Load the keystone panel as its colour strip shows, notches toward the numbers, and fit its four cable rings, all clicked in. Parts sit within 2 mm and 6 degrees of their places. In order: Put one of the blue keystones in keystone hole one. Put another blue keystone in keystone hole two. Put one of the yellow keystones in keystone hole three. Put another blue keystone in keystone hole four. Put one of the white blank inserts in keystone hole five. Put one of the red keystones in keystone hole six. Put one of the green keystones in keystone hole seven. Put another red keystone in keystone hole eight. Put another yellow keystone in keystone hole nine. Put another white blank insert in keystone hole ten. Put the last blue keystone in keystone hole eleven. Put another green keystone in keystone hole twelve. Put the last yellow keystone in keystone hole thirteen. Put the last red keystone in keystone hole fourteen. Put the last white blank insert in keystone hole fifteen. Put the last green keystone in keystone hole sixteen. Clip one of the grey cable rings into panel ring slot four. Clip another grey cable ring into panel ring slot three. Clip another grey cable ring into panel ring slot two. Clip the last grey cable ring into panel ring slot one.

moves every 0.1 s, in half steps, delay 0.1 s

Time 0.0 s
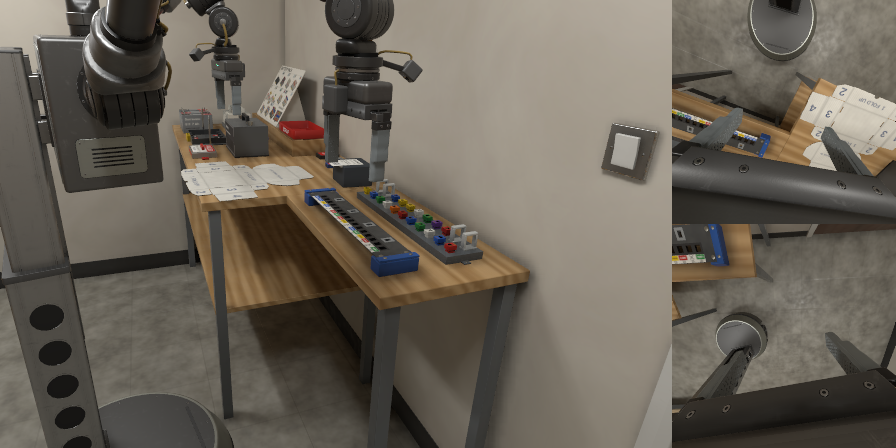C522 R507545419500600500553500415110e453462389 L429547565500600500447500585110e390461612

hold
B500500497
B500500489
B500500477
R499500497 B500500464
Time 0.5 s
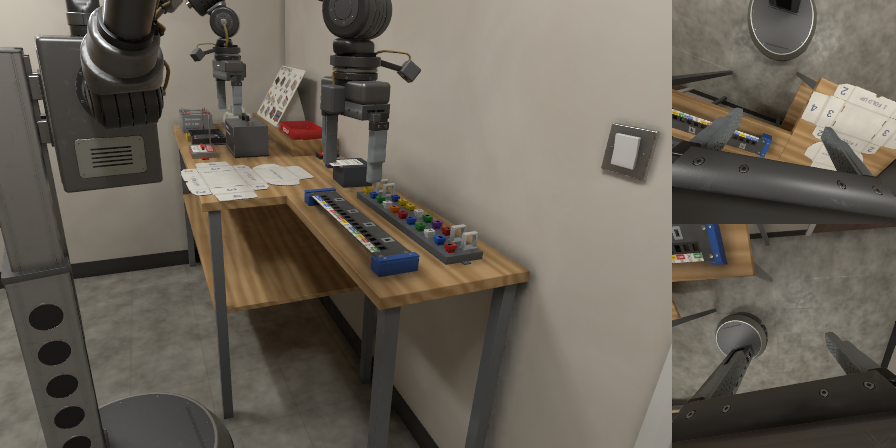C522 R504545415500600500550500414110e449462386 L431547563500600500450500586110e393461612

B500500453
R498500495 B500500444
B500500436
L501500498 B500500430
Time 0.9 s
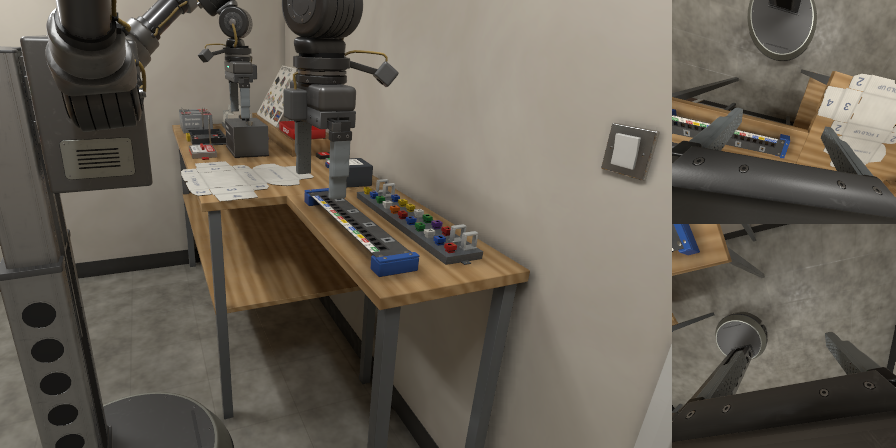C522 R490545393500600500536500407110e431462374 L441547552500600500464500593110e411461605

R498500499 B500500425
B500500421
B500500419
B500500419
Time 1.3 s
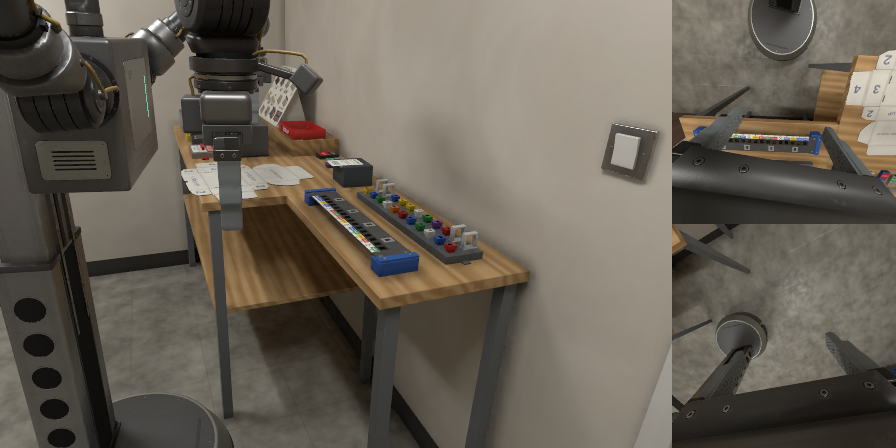C522 R464545367500600500514500401110e402462361 L452547532500600500486500599110e435461591

B500500420
B500500425
B500500430
B500500438
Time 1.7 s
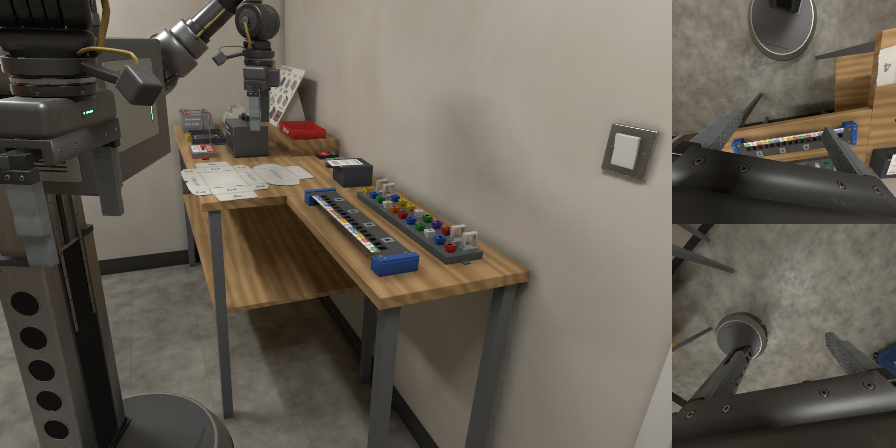C522 R433545347500600500492500400110e372462356 L458547511500600500508500600110e455461573

B500500445
B500500455
R501498503 B500500465
R503498504 L500500504 B500500477
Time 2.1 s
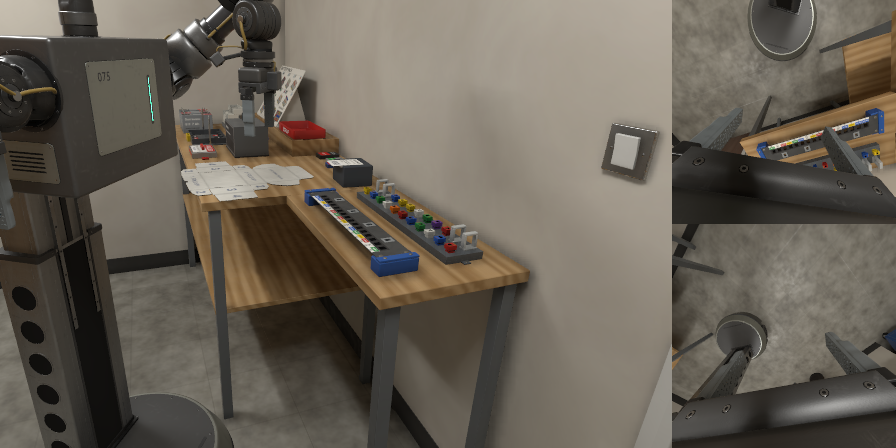C522 R412545339500600500478500402110e352462356 L460547498500600500522500598110e465461559

B500500489
R505500503 B505500497
B516500500
B531500501
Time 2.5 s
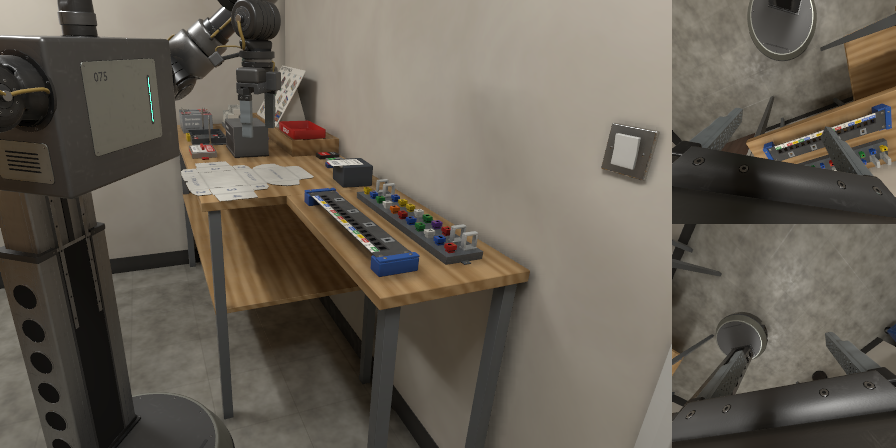C522 R411545338501600500476500403110e353462356 L461547496501600500524500597110e469461557

B544500501
B554500501
B560500501
B562500501
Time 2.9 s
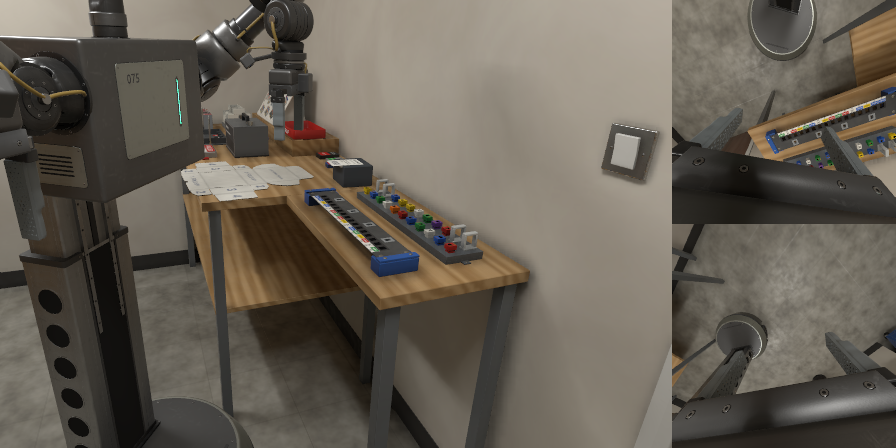C522 R433546333500600500476500403110e374462351 L483547491500600500524500597110e490461552

B560500500
B554500500
B543500500
B531500500
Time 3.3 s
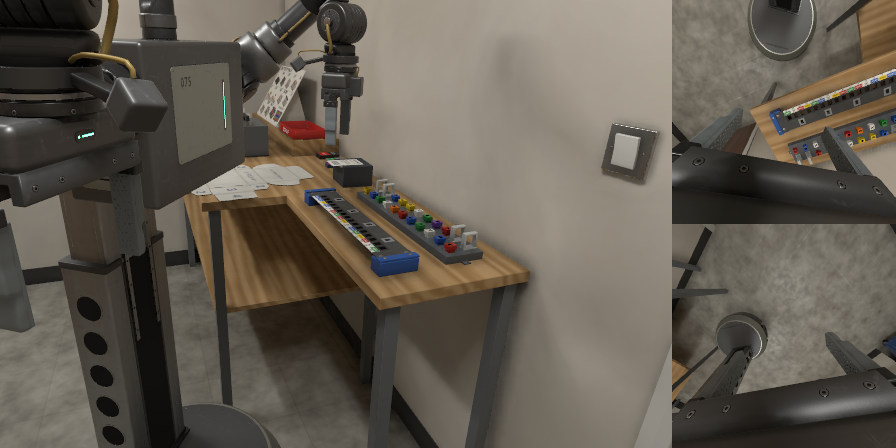C522 R456546327500600500476500403110e396462345 L506547485500600500524500597110e512461547

B516500500
hold
hold
hold
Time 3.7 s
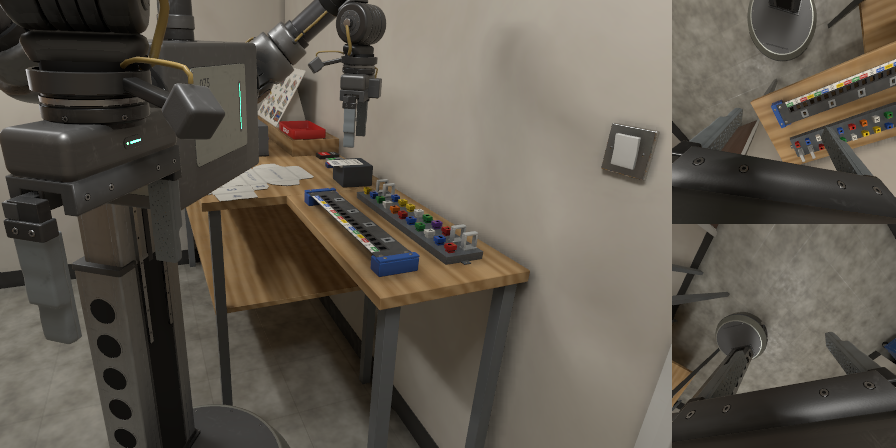C522 R459545326500600500476500403110e400462344 L509547485500600500524500597110e516461546

hold
hold
hold
hold
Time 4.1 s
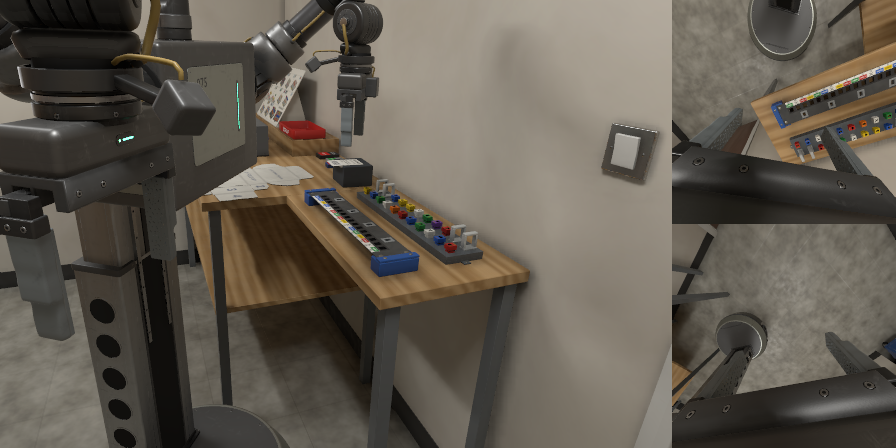C522 R460546326500600500476500403110e400462344 L510547484500600500524500597110e516461546

hold
hold
R500492500e500492500 L500492500e500492500
R503480499e500480500 L503480499e500480500
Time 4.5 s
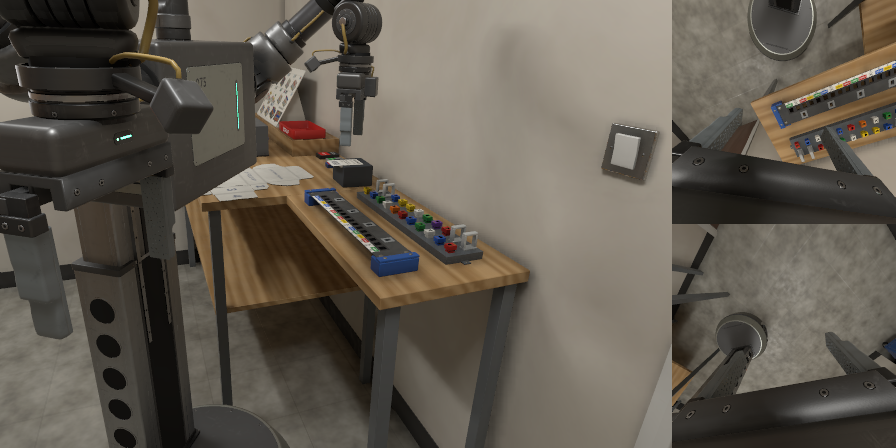C522 R459545326500600500476500403110e400461344 L509546485500600500524500597110e516460546

R502464501e500466500 L502464501e500466500
R499452502e501456503 L499454502e497456501
R497446501e500450504 L497446501e495452502
R497450501e501454503 L497450501e497454501
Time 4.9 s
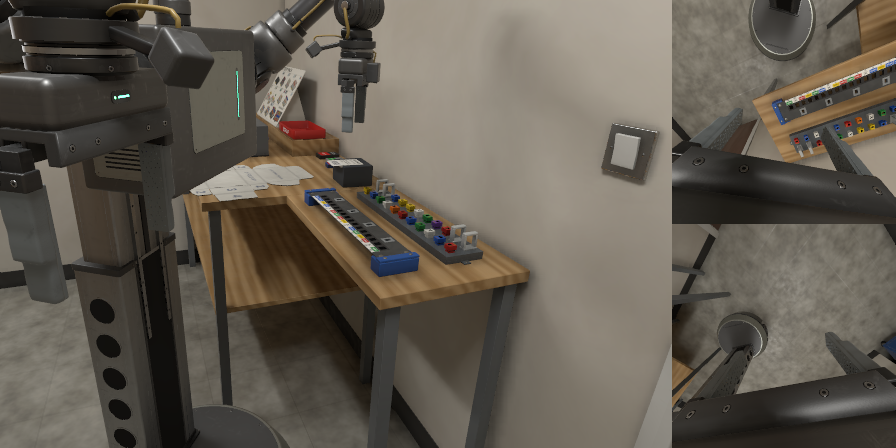C522 R459536326500600500476500403110e400453345 L509537485500600500524500597110e515452546

R500458500e500458500 L500458500e500458500
R503460499e500458500 L502460501e500458500
R501460498e500458500 L503460499e500458500
R500458500e500458500 L500458500e500458500
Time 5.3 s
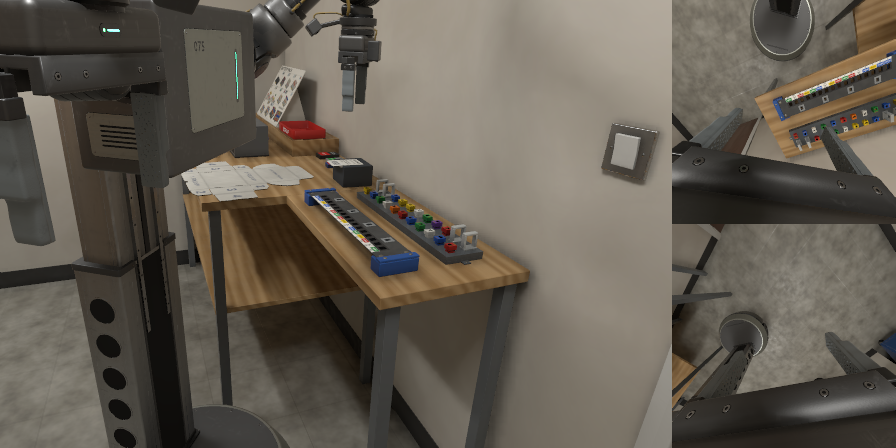C522 R459527326500600500476500403110e400444345 L509528485500600500524500597110e515443546

R499458502e500460500 L497458501e501460498
R499456502e500458500 L497456501e500458500
R499458502e500458500 L500458500e500458500
R500458500e500458500 L502460501e500458500
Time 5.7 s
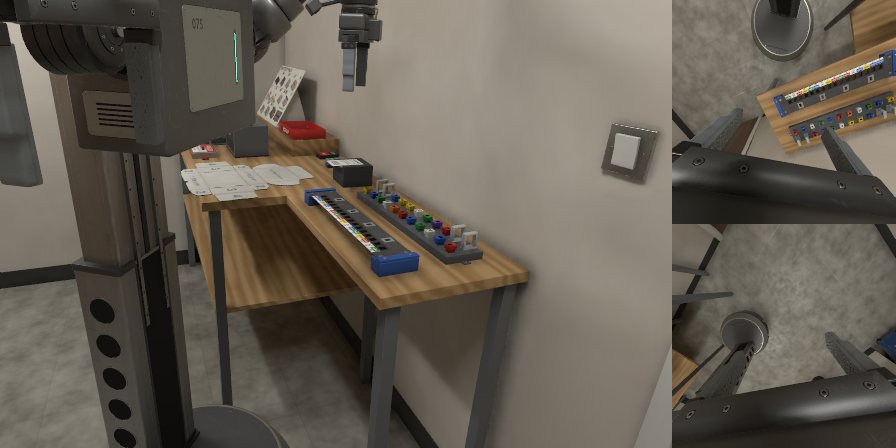C522 R459518326500600500476500403110e400435345 L509519485500600500524500597110e515434546

R500460500e500458500 L500460500e500458500
R500464500e500462496 L500464500e503462499
R500476500e501470494 L500476500e506470496
R500490500e501486494 L499490502e505486498
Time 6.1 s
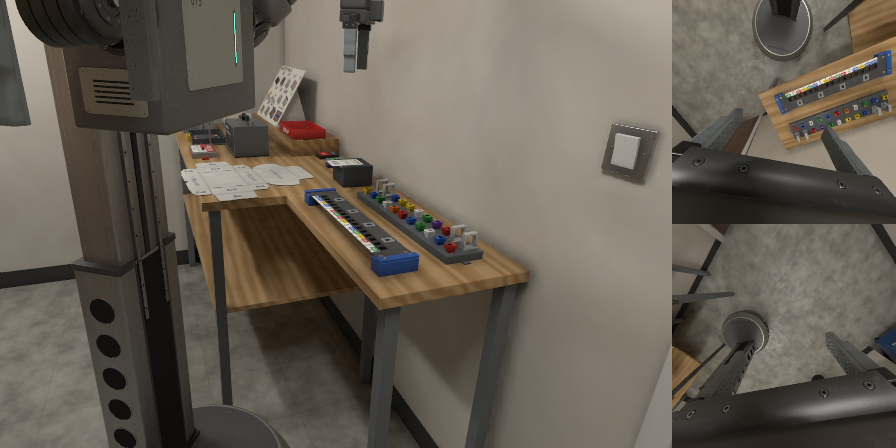C522 R459511326500600500476500403110e400427345 L509512485500600500524500597110e515426546

hold
hold
hold
hold
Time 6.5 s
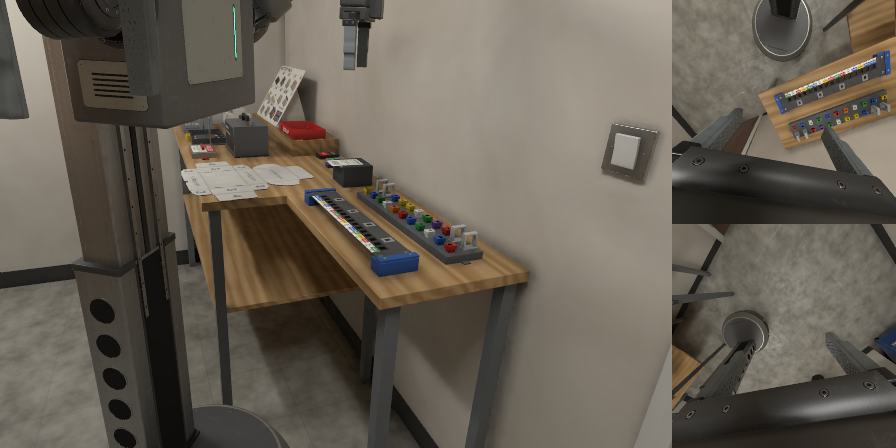C522 R459511326500600500476500403110e400427344 L509512485500600500524500597110e516426546

R499498502 L504506502500496500460
L507516504500492500460
L514530507500486500460
L521544508500478500460
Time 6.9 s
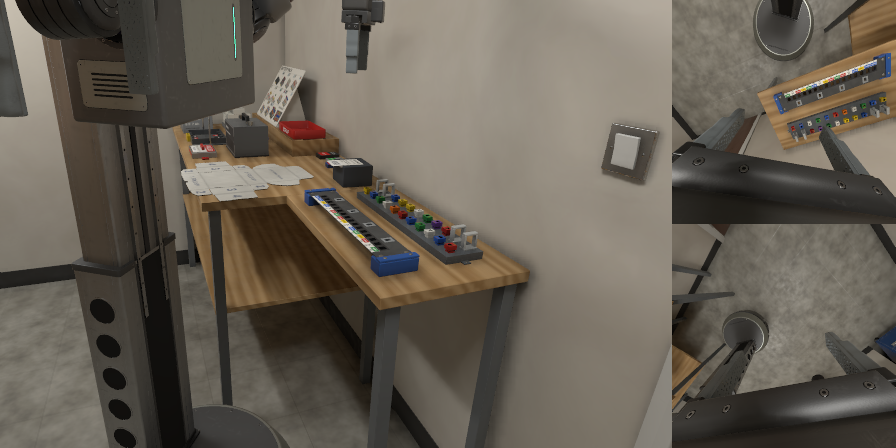C522 R459510326500600500476500403110e400427344 L510515485500600500518500598090e518428546

L530560512500468500460
L537570516500460500460
L544580519500452500471
L551588523500444500500e539562508
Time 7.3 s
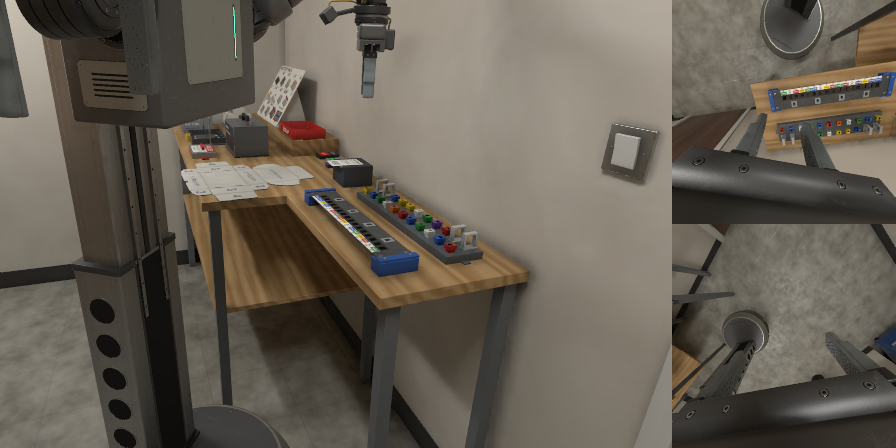C522 R459510326500600500476500403110e400427344 L518529488500600500491500600033e525439546

L561598526498434499500e538570514
L566602528499428497500
L574608532501418498500
L582610534500412500500
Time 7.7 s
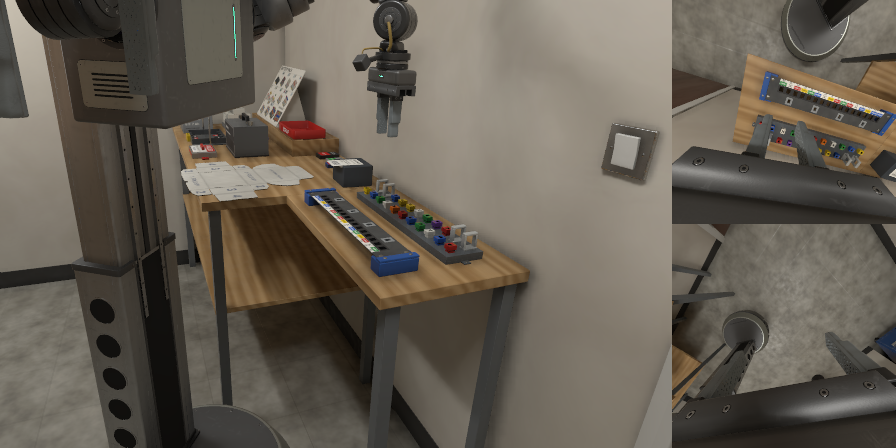C522 R459510326500600500476500403110e400427344 L531551494500600500442500582032e533455549

L583612534500408500500
L582612536499410497500
L577608534499414497500
L572606531499420497500
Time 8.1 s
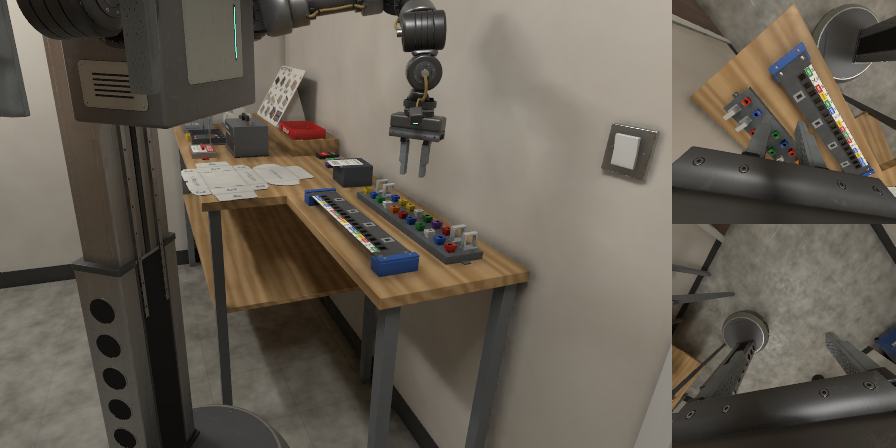C522 R459510326500600500476500403110e400427344 L548574501499600500405499531032e538475553

L565600526501430498500
L558594522501438498500e506570492
L549584518498448499500
L542576514498456499500
